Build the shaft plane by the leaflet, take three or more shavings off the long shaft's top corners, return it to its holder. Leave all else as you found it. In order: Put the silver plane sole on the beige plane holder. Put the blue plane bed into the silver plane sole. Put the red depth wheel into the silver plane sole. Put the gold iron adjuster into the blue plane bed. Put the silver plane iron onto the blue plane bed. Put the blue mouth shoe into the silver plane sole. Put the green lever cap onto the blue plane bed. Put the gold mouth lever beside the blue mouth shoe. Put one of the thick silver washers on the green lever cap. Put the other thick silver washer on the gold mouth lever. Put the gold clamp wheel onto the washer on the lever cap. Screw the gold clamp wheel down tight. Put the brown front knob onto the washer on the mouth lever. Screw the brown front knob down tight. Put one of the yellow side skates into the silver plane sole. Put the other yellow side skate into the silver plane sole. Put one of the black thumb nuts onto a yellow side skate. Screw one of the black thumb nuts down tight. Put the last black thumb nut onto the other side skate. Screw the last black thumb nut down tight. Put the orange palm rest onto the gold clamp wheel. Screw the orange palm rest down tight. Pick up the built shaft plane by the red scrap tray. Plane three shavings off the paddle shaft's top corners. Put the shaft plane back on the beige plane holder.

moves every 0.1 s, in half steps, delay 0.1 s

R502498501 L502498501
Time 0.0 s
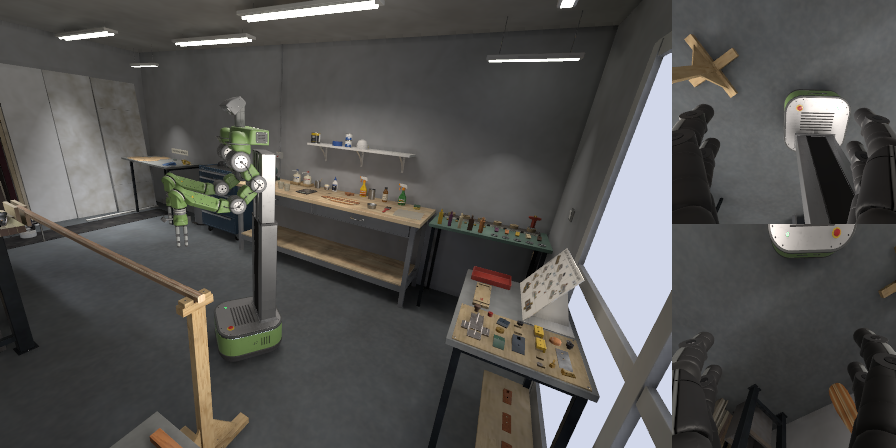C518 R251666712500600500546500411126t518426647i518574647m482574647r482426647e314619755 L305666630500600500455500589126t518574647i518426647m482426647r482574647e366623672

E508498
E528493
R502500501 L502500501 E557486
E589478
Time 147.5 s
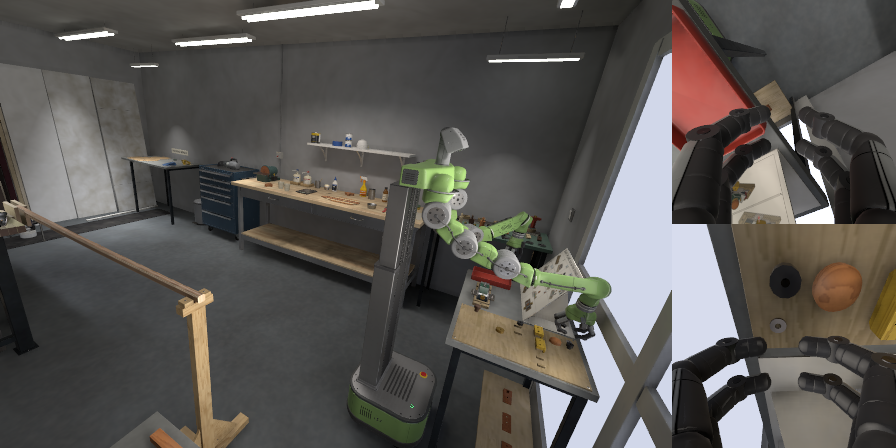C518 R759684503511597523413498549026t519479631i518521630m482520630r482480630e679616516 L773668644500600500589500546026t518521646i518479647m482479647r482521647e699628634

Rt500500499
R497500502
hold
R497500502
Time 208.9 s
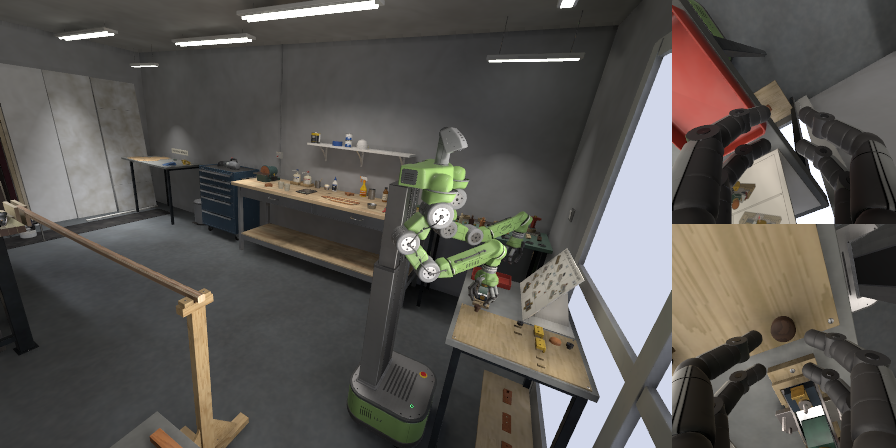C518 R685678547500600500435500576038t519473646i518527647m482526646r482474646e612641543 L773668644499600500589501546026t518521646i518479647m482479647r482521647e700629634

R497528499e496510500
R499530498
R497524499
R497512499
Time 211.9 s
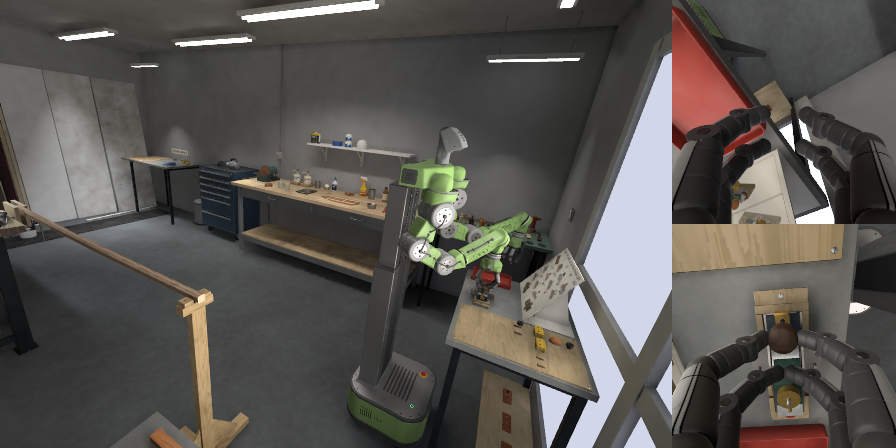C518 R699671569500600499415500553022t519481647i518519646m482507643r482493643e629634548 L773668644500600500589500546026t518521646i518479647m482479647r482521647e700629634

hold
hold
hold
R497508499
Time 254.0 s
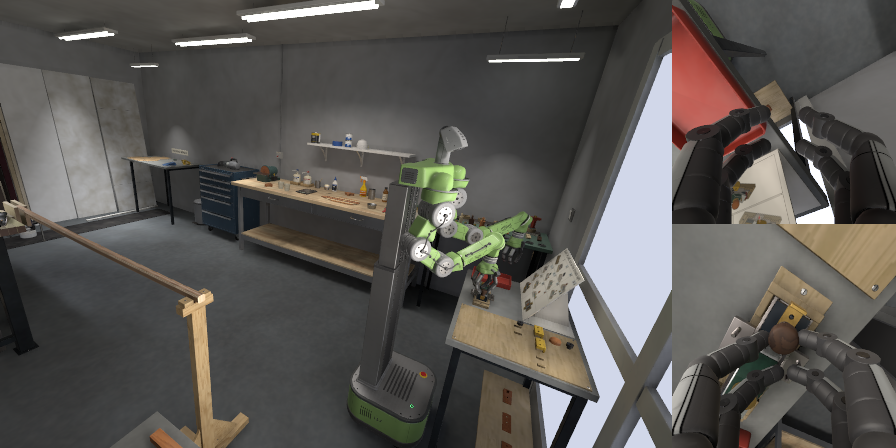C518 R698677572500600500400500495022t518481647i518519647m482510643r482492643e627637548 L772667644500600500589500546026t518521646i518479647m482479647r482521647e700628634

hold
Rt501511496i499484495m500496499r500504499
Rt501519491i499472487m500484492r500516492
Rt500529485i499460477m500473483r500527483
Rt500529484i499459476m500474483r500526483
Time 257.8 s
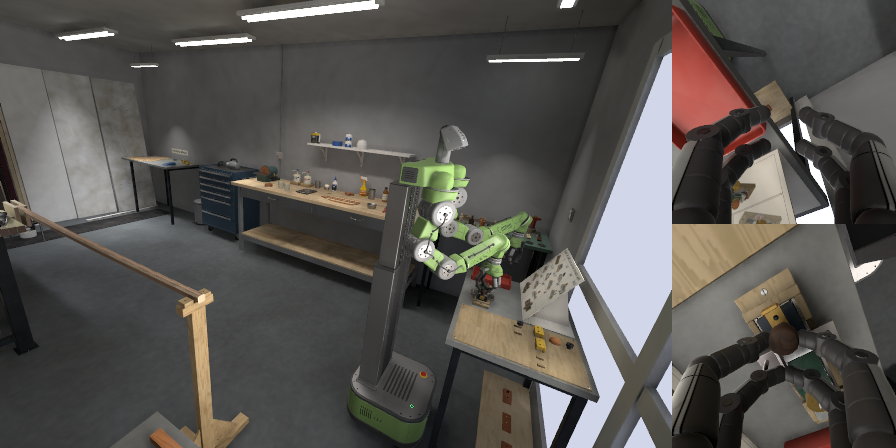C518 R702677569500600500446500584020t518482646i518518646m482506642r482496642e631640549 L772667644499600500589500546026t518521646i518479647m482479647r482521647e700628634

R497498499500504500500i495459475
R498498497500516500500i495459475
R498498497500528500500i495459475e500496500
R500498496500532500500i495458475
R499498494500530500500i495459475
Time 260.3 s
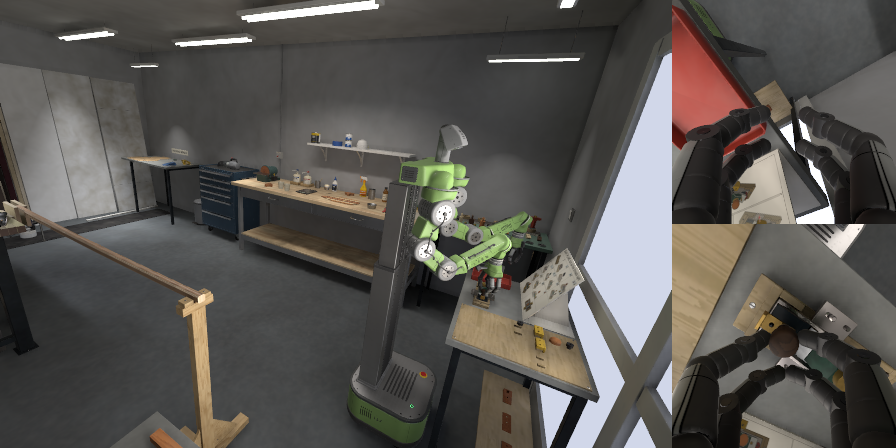C518 R702677567500600500490500599024t519480646i518521647m482508642r482494642e632641549 L773668644499600500589500546026t518521646i518479647m482479647r482521647e700628634

Rt500488500i500511499m500517503r500481503
Rt500484500i500516499m500523503r500475503
R497498499t500482500i500518500m500525503r500473503
Rt500487500i500514500m500520501r500479501
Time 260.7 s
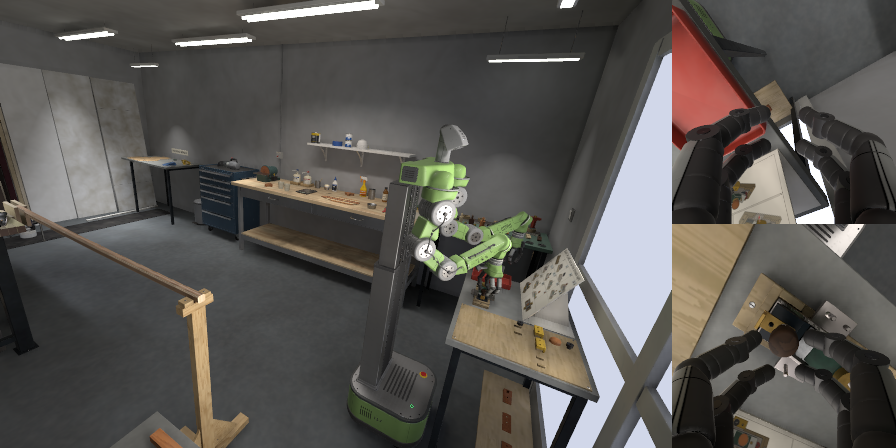C518 R702677567500600500490500599044t519469646i518529646m482522645r482479645e632641549 L772667644500600500589500546026t518521646i518479647m482479647r482521647e700628634

Rt500493500m500513501r500487501
hold
hold
hold
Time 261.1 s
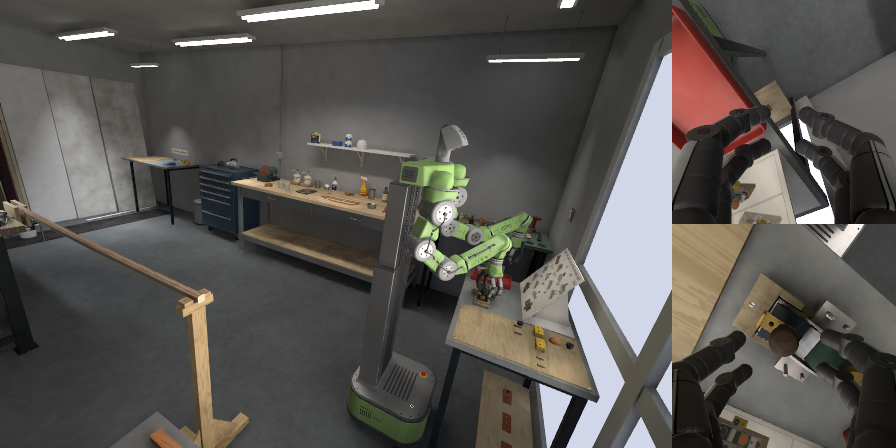C518 R702677567500600500490500599070t519457646i518543646m482542647r482458647e632641549 L772667644500600500589500546026t518521646i518479647m482479647r482521647e700628634

Rm500501500r500499500
Re500494500
hold
hold
hold
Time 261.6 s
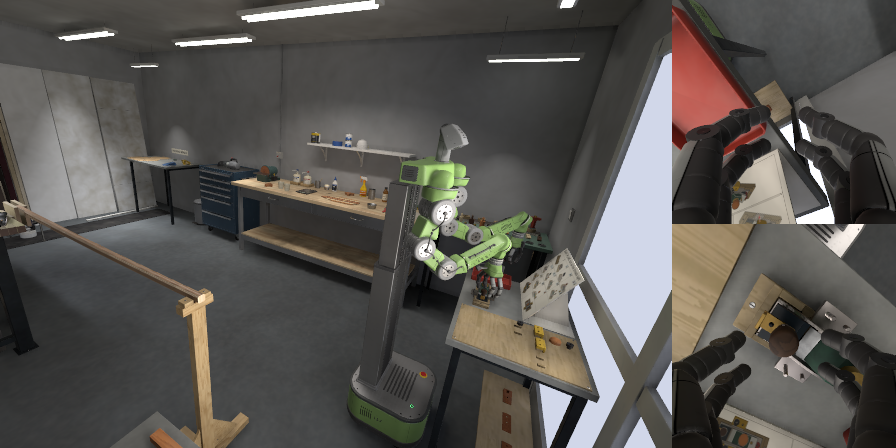C518 R702677567500600500490500599070t519457646i518543646m482543647r482457647e632640549 L772667644499600500589500546026t518521646i518479647m482479647r482521647e700628634

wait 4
R497494499
R499474494
R502456483500504500500
R508468449500512500500
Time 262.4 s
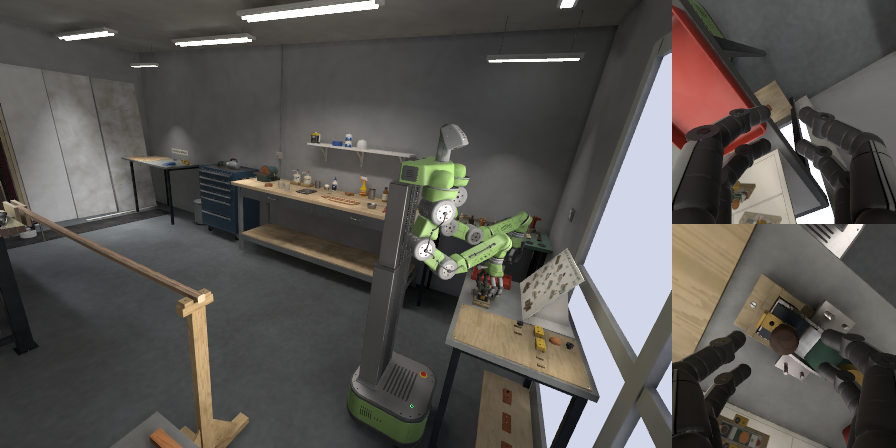C518 R702674567500600500490500599070t519457646i518543646m482543647r482457647e632638548 L772667644499600500589500546026t518521646i518479647m482479647r482521647e700628634

R518490414500518500500
R520504399498520501500
R522506398498522501500
R522506398499522498500
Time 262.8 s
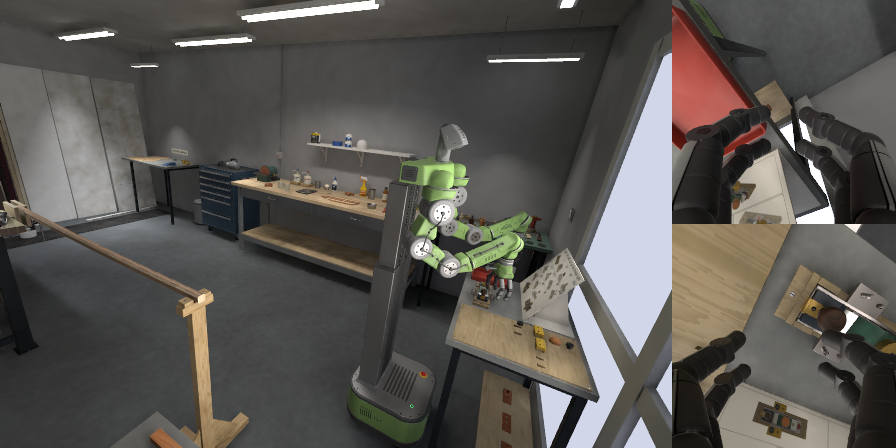C518 R706671551500600500501500600070t519457646i518543646m482543647r482457647e634635545 L772667644500600500589500546026t518521646i518479647m482479647r482521647e700628634

R523506399499522498500
R521506400497522499500
R520506399497522499500
R520506399499522498500
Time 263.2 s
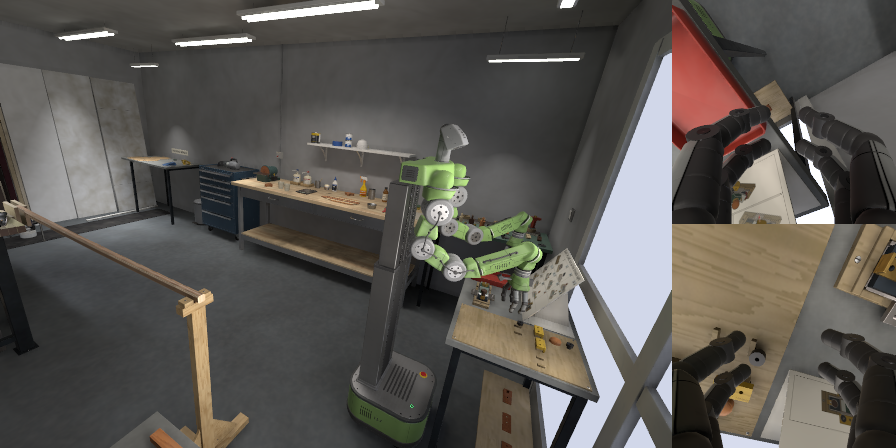C518 R711672529500600500518500598070t519457646i518543646m482543647r482457647e639636539 L772667644500600500589500546026t518521646i518479647m482479647r482521647e700628634

R520506399499522498500
R522506398497522499500
R521506400500522500500
R521506400499522498500
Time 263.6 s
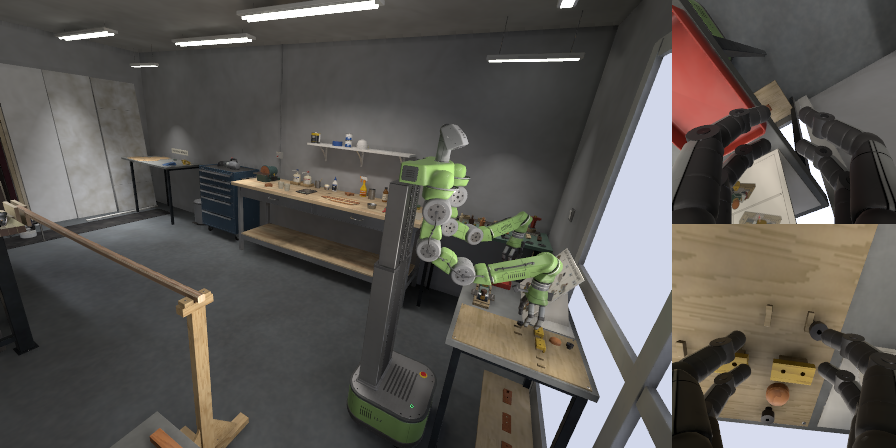C518 R717674506500600500535500594070t519457646i518543646m482543647r482457647e647635530 L772667644500600500589500546026t518521646i518479647m482479647r482521647e700628634

R522506405497522499500
R515512429497516499500
R507518457499510498500
R502512480
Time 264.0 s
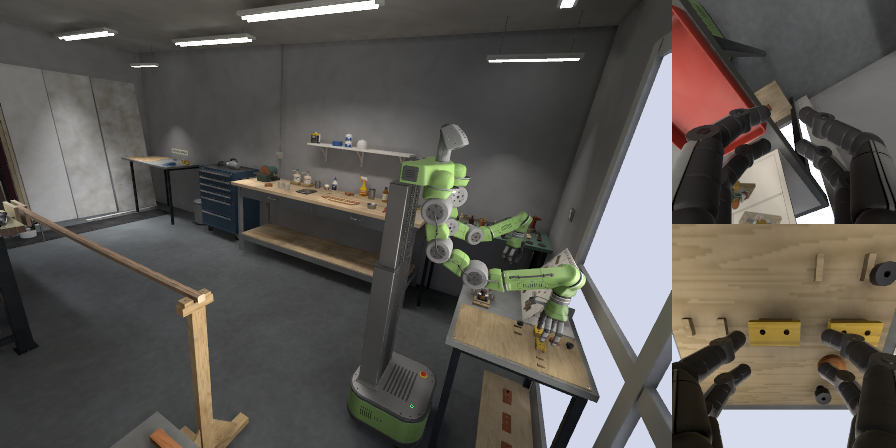C518 R721677487499600501548500588070t519457646i518543646m482543647r482457647e655633520 L773667644500600500589500546026t518521646i518479647m482479647r482521647e700628634

hold
Re492466507
Re492464507
hold
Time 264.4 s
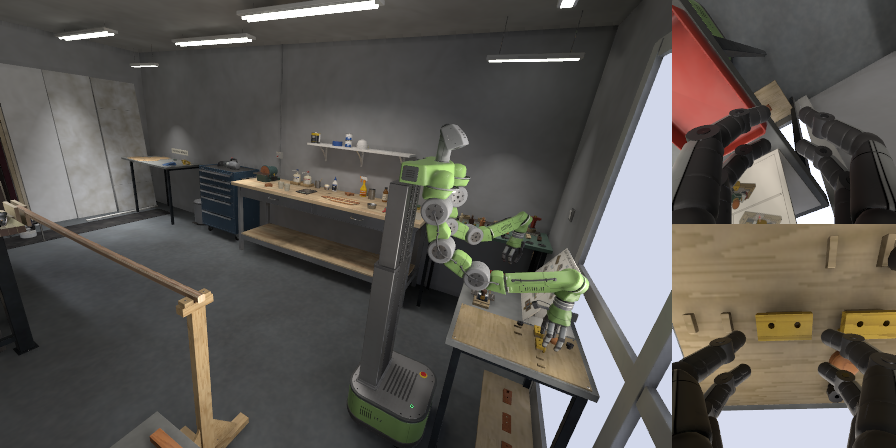C518 R722678484500600500550500587070t519457646i518543646m482543647r482457647e655633519 L772667644500600500589500546026t518521646i518479647m482479647r482521647e700628634

R497500499
R497500499
R497502499
hold
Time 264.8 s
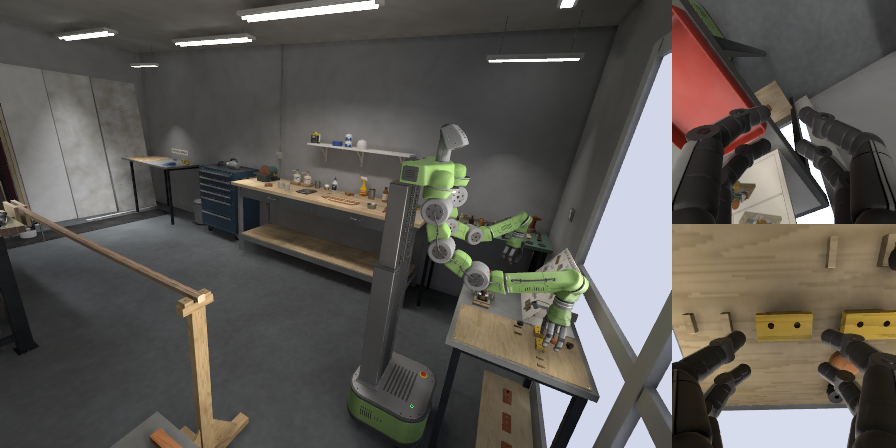C518 R722679484500600500550500587070t519457646i518543646m482543647r482457647e655633519 L772667644499600500589500546026t518521646i518479647m482479647r482521647e700628634

hold
hold
R498512501e503516501
R498526501499500498500e499522503
R498526501
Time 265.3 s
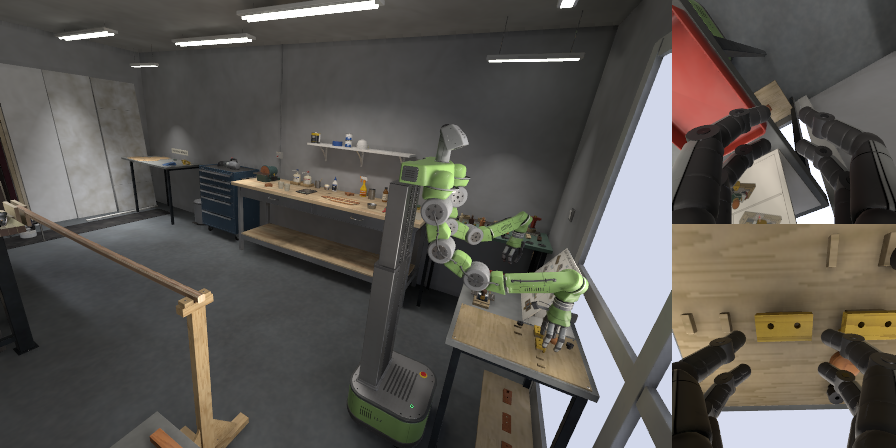C518 R722680484500600500550500587070t519457646i518543646m482543647r482457647e655635519 L772667644500600500589500546026t518521646i518479647m482479647r482521647e700628634

R497520502
R496512500
hold
hold
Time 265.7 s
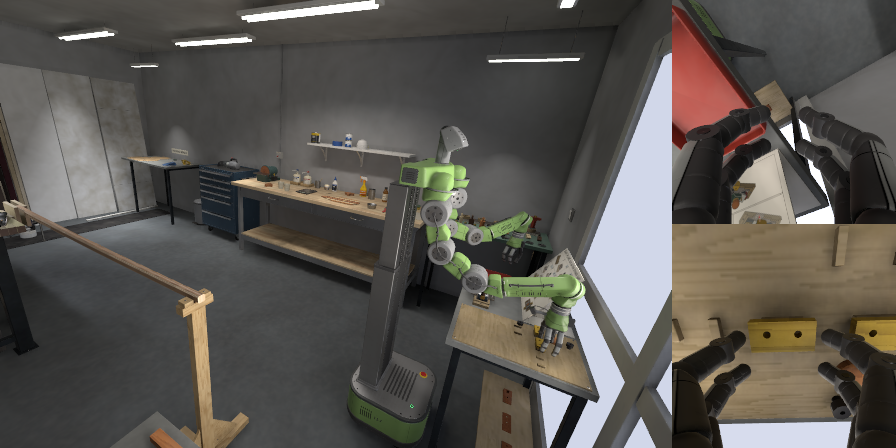C518 R722685485500600500550500587070t519457646i518543646m482543647r482457647e654637520 L772667644500600500589500546026t518521646i518479647m482479647r482521647e700629634

hold
Rt500506500i500494500m500494500r500505500
Rt500511500i500489500m500489500r500511500
Rt500503500i500495500m500495500r500505500
Rt500507499i500488498m500489498r500512498
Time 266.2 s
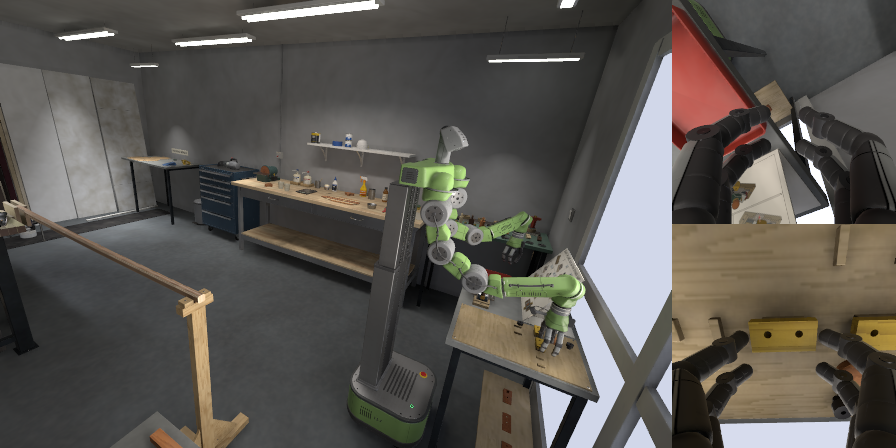C518 R722685484501600500550500587061t519462646i518539646m482538647r482461647e654637520 L772667644500600500589500546026t518521646i518479647m482479647r482521647e700629634

Rt500512497i500482496m500483496r500517496
Rt500515497i500480496m500481496r500519496
R498490501t500518497i500478496m500484497r500516497
R498474501t500518497i500477496m500490498r500510498
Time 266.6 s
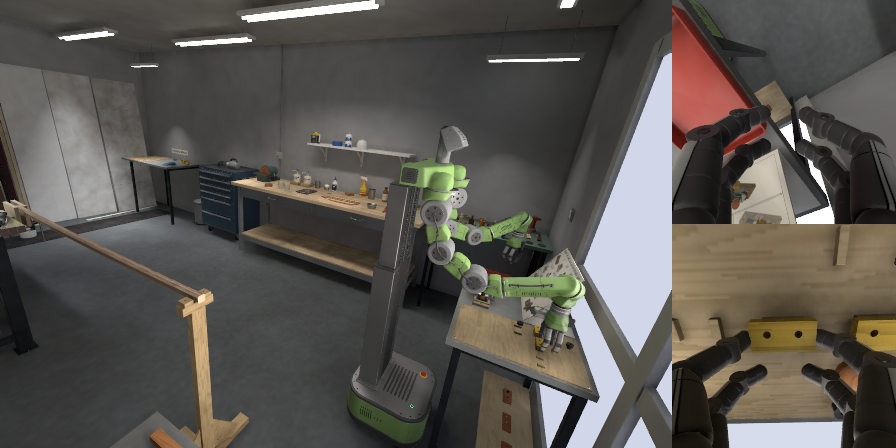C518 R722685484501600500550500587055t519464646i518535646m482522644r482478644e654637520 L772667644500600500589500546026t518521646i518479647m482479647r482521647e700629634

R496464514t500517497m500496499r500504499
R494460542t500512498i500481497m500504501r500496501
R494468570t500509499i500485498m500509503r500491503
R494484594t500507499i500488498m500511503r500489503
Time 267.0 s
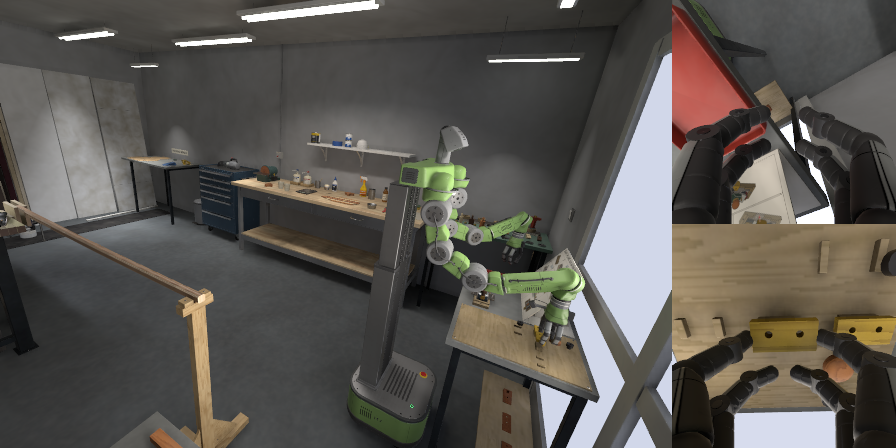C518 R722678489501600500550500587054t519466646i518536647m482514642r482486642e654636522 L772667644499600500589500546026t518521646i518479647m482479647r482521647e700629634

R492498606t500506499i500490498m500510502r500490502
R493502608501500502500t500505499i500492499m500507501r500493501
R493502605t500507499i500489498m500502500r500498500
R493502605t500511498i500484497m500495499r500505499
